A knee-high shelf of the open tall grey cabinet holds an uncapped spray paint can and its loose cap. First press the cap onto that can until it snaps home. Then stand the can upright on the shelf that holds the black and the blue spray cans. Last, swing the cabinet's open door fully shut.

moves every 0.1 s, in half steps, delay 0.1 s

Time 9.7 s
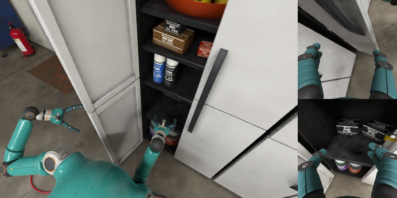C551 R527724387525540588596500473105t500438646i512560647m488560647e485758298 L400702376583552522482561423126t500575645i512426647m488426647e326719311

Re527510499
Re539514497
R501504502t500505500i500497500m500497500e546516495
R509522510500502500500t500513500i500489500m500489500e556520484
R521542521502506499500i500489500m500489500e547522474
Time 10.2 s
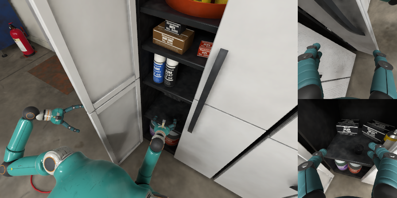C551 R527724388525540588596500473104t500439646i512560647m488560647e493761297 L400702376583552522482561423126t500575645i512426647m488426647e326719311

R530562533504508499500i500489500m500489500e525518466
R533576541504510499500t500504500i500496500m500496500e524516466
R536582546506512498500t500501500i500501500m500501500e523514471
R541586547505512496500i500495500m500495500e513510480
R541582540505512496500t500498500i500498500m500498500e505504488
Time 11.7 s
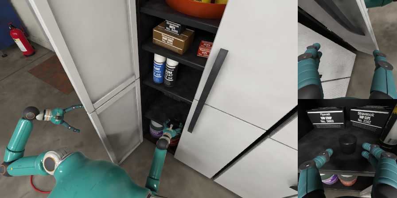C551 R549763404543533584589499455074t500454645i512545646m488545646e503767287 L400702376583552522482561423126t500575645i512426647m488426647e326719311

R509506518
R518512532501500502500
R522514539
R520514540e526490532
R518512532
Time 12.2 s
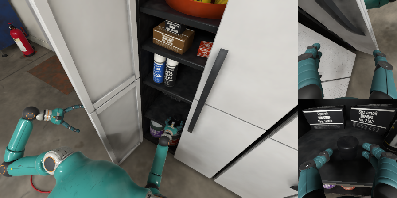C551 R552765410543533584589500455074t500454645i512545646m488545646e506765292 L400702376583552522482561423126t500575645i512426647m488426647e326719311

R513508523
R505504511
R501502504
hold
hold
R499502496t500505500i500496500m500496500
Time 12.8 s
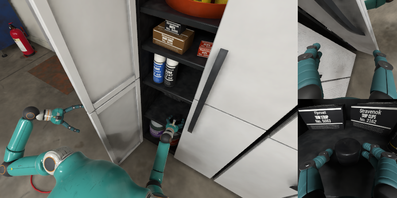C551 R555767415543533584589500455074t500454645i512545646m488545646e509764296 L400702376583552522482561423126t500575645i512426647m488426647e326719311

Rt500512500i500488500m500488500
R499500496t500508500i500492500m500492500
R501498498t500504500i500497500m500497500
R506488498500506500500t500507499i500495499m500495499
R512474497500512500500t500510498i500492499m500493499
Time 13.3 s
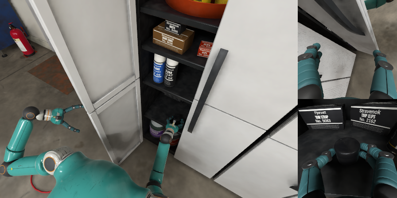C551 R555767414543533584589500454059t500462646i512538647m488538646e509764296 L400702376583552522482561423126t500575645i512426647m488426647e326719311

R515460496500520500500
R523448493500526500500t500510498i500491499m500491499
R527438492500530500500t500510499
R528430490500534500500i500491499e470470546
R529428492500536500500e485468548
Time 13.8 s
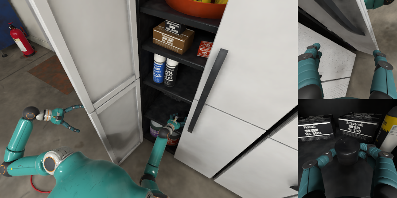C551 R561754413560533573577500436054t500464645i512536646m488535646e501759303 L400702376583552522482561423126t500575645i512426647m488426647e326719311

R531428491500536500500e506468548
R531428493500534500500e511466551
R531426493502536499500e508458556
R531430493502536499500
R534432494500534500500
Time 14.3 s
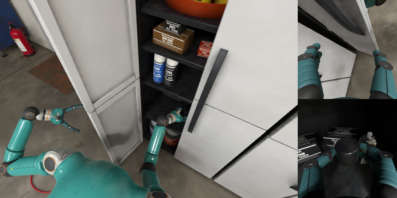C551 R570734410581533549552501415054t500465645i512535646m488535646e501750317 L400702376583552522482561423126t500575645i512426647m488426647e326719311

R540440493500534500500
R543448492500534500500
R547462489500534500500
R548476486500530500500
R547492484500526500500
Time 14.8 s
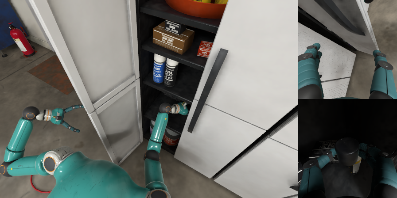C551 R581720407592533521523500403054t500465645i512535646m488535646e506736331 L400702376583552522482561423126t500575645i512426647m488426647e326719311

R544502485500522500500
R538510487500516500500
R530512487500512500500
R517508493
R506502498500502500500
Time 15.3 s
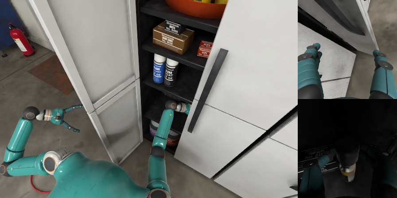C551 R592722403594533506506500400054t500465645i512535646m488535646e513731335 L400702376583552522482561423126t500575645i512426647m488426647e326719311

R500500500
hold
R498500501
R495508506
R494520508
R494530508
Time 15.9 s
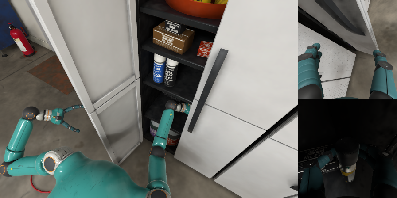C551 R591723404594533506506500400054t500465645i512535646m488535646e514731335 L400702376583552522482561423126t500575645i512426647m488426647e326719311

R497536505
R499532502
R501524502
R501512502
R500504500
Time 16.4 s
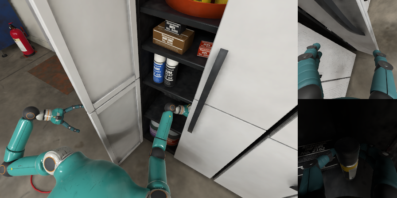C551 R591731404594533505506500400055t500464646i512536646m488535646e514733333 L400702376583552522482561423126t500575645i512426647m488426647e326719311

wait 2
Rt500514497i500491499m500491499
R502504499t500520495i500485498m500486498
R502508499t500521494i500484497m500485497
R503512497t500521495i500483497m500484497
R501510498
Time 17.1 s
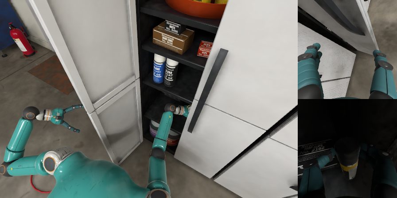C551 R591732404594533506506500400055t500464645i512536647m488536646e514733333 L400702376583552522482561423126t500575645i512426647m488426647e326719311

R500510500
R500510500
R500514500
R500518500
R500522500
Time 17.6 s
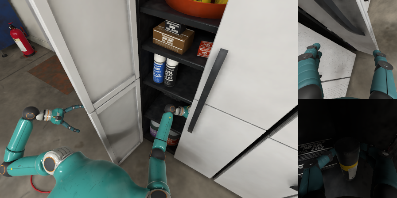C551 R591733404595532506506500400055t500464645i512536647m488536646e514734333 L400702376583552522482561423126t500575645i512426647m488426647e326719311

R500526500
R500530500
R500534500
R500538500
R500542500
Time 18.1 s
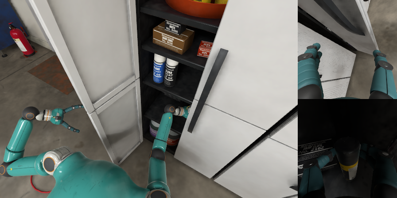C551 R591733404595531506506501400055t500465645i512536647m488536646e514735332 L400702376583552522482562423126t500575645i512426647m488426647e326719311

R502544499
R502548499
R502550499
R502556499
R502506501500500500500
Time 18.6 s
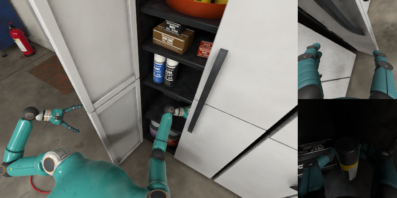C551 R591734404595529506506501400055t500465645i512536647m488536646e514735332 L400702376583551522483562423126t500575645i512426647m488426647e326719311

hold
R503508503501500502500
hold
hold
hold
R500502500500500500500
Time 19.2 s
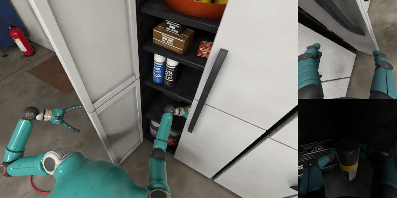C551 R591733405595529505506500400055t500464645i512536647m488536646e515735332 L400702376583552522482561423126t500575645i512426647m488426647e326719311

hold
hold
hold
R500500500
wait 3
Rt500519496i500485497m500485498
Rt500509498i500493499m500493499
Rt500499500i500501500m500501500
Rt500498500i500502500m500502500
Rt500497500i500503500m500503500
Rt500497500i500504500m500504500
Rt500495500i500504500m500505500
Rm500503500
Ri500501500
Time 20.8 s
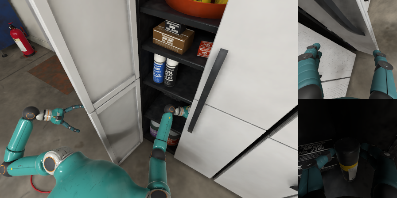C551 R591733405595529506506500400064t500460645i512541647m488541646e515735332 L400702376583552522482561423126t500575645i512426647m488426647e326719311

hold
hold
R500510500
R502522499501500502500
R502538501
R502552501
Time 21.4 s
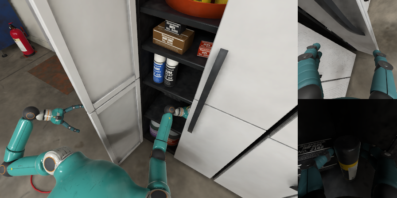C551 R591736404595530506506501400068t500457645i512542647m488542646e515735332 L400702376583552522482561423126t500575645i512426647m488426647e326719311

R502558501499500502500
R502556501
R502544499
R502536499
R501522502
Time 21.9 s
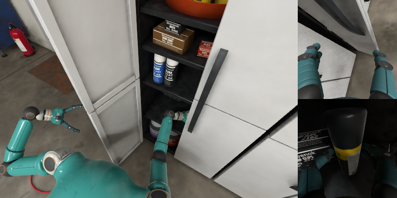C551 R592749404595531505505500400068t500457645i512542647m488542646e516737330 L400702376583552522482561423126t500575645i512426647m488426647e326719311

hold
R500500500
hold
Rt500502500i500498500m500498501
Rt500510500i500490500m500490501
Rt500512500i500488500m500488500
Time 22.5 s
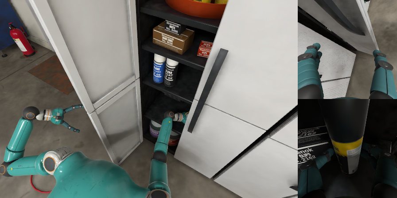C551 R592752404595531505505500400068t500457645i512542647m488542646e517738330 L400702376583552522482561423126t500575645i512426647m488426647e326719311

Rt500505500i500497500m500496500
Rt500511498i500493499m500492499
Rt500521495i500487497m500486497
Rt500523493i500484496m500483496
Rt500526493i500480496m500479496
Rm500479496
R489496505500496500500
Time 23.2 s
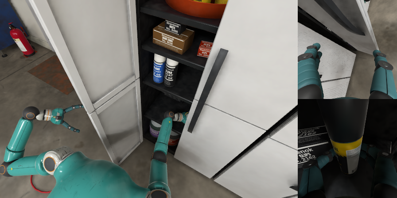C551 R592752405595531505505500400055t500464645i512536646m488537647e517738330 L400702376583552522482561423126t500575645i512426647m488426647e326719311

R474488510500492500500
R453480516500488500500
R435472519500484500500
R415470516500476500500
R402472507500470500500
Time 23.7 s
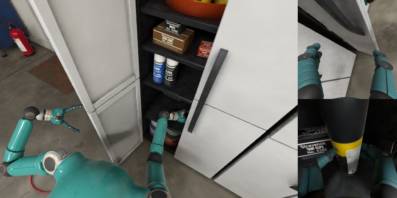C551 R580748408594532516517500401055t500464645i512536646m488536647e511740328 L400702376583552522482561423126t500575645i512426647m488426647e326719311

R399474496500466500500
R408476483499466498500e449546438
R421480471501464498500e478554429
R433484463500462500500e495554426
R444486458500462500500e495548426
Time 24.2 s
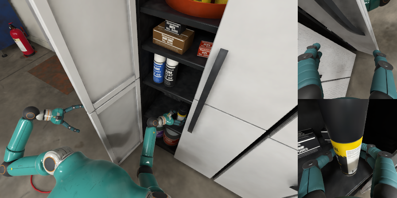C551 R556742405583532545548500412055t500464645i512536646m488536647e497752314 L400702376583552522482561423126t500575645i512426647m488426647e326719311

R456484455500462500500e492540428
R467484451500464500500e498536430
R475484449500464500500e522536433
R479484450499464498500e540534438
R482482453499464498500e545528445
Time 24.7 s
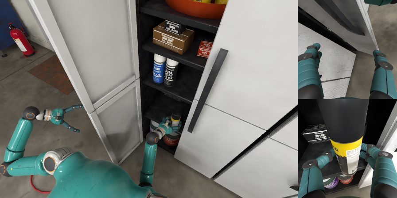C551 R544738393562532572575501434055t500464645i512536646m488536647e497763294 L400702376583552522482561423126t500575645i512426647m488426647e326719311

R487482462500468500500
R491484469500474500500
R493486477500478500500
R493488483500484500500
R495494491500490500500
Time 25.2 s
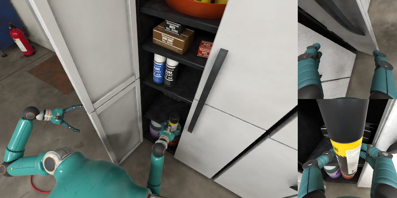C551 R541734385542531585590500456055t500464645i512536646m488536647e507768283 L400702376583552522482561423126t500575645i512426647m488426647e326719311

R499496496
hold
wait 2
R500496500 L500498500
R500488500e502490499 L500492500e499490498
R499480498e503480497 L499482498e497482497
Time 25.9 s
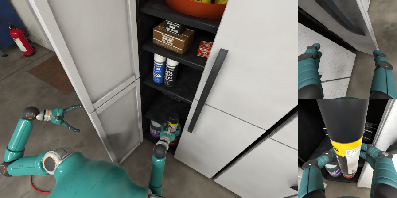C551 R540733384539531587591500459055t500464645i512536646m488536647e509768282 L400702376583552522482561423126t500575645i512426647m488426647e326719312

R499472498e501470496 L499474498e497474497
R500466500e500464494 L499468498e498466499
R498456501502500499500e500454494 L500460500e495458497
R499452498e498452494 L498454501502500499500e494454500
R499446498e499450502 L498448501e494450502
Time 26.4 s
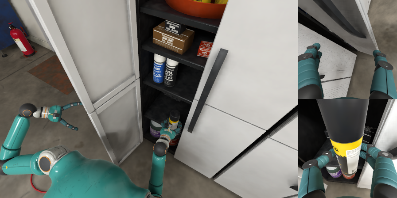C551 R540724384539531587591500459055t500464645i512536646m488536647e510760282 L400694376583552522482561423126t500575645i512426647m488426647e325711311

R500450500e501450502 L499450498e494452502
R500452500e499450498 L501454498e494454502
R500456500e500452494 L500458500e496456499
R500458500e500452494 L500460500e496456499
R500460500e499452490 L500462500e497458497
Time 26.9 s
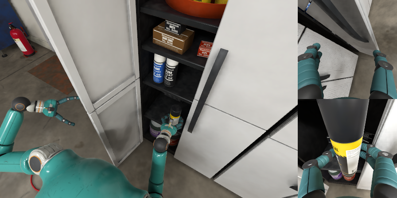C551 R540711384539530587591501459055t500464645i512536646m488536647e509746281 L400681376583551523483562424126t500575645i512426647m488426647e323698312

R499458498e500452492 L500458500e498456499
R498458501e500452494 L500458500e496456499
R500456500e501454496 L500460500e496456501
R500460500e499456496 L500462500e498460501
R500460500e499456496 L500462500e498460501
